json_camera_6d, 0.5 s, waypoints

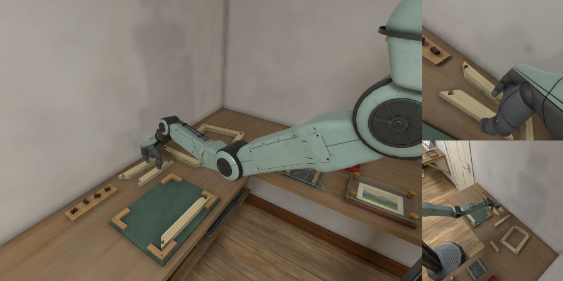R -271 106 1052, 0 85 53, -81 -31 50, 36, tips 20 18 149, 19 94 150, 8 52 89, -13 48 79. Base. Camera 720, 1 -84 -54
{"arm": {"position": [-0.271, 0.106, 1.052], "rotation": [-0.585, 0.433, -0.686, -0.811, -0.312, 0.495], "gripper": 0.036, "thumb": [0.020, 0.018, 0.149], "index": [0.019, 0.094, 0.150], "middle": [0.008, 0.052, 0.089], "ring": [-0.013, 0.048, 0.079]}, "base": [0.000, 0.000, 0.000]}

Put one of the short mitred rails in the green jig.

{"arm": {"position": [-0.270, 0.124, 1.061], "rotation": [-0.590, 0.430, -0.683, -0.807, -0.323, 0.494], "gripper": 0.031, "thumb": [0.020, 0.022, 0.149], "index": [0.019, 0.089, 0.150], "middle": [0.008, 0.052, 0.089], "ring": [-0.013, 0.048, 0.079]}, "base": [0.000, 0.000, 0.000]}
